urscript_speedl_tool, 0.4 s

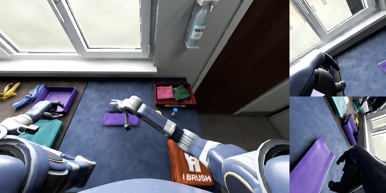R -170 590 315, -3 90 44, -100 -3 0, 30, tips 15 16 124, 15 78 126, 6 44 74, -10 40 66, -21 39 59. L -441 492 256, 15 93 34, 0 34 -94, 17, tips 15 -24 124, 15 -70 125, 6 -43 74, -10 -41 66, -22 -40 59. Base. Head 0 54. Camera 689, 0 81 58, 100 0 0

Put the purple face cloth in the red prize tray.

speedl(in_tool([0.030, 0.001, 0.062, 0.00, 0.00, 0.00]), a=5) # right
rq_move(140) # right
set_thumb([0.000, 0.000, 0.000]) # right
set_index([0.000, 0.000, 0.000]) # right
set_middle([0.000, 0.000, 0.000]) # right
set_ring([0.000, 0.000, 0.000]) # right
set_little([0.000, 0.000, 0.000]) # right
speedl(in_tool([0.000, 0.000, 0.000, 0.00, 0.00, 0.00]), a=5) # left
rq_move(210) # left
set_thumb([0.000, 0.000, 0.000]) # left
set_index([0.000, 0.000, 0.000]) # left
set_middle([0.000, 0.000, 0.000]) # left
set_ring([0.000, 0.000, 0.000]) # left
set_little([0.000, 0.000, 0.000]) # left
set_base([0.000, 0.000, 0.000])
set_head([0.00, 0.00])
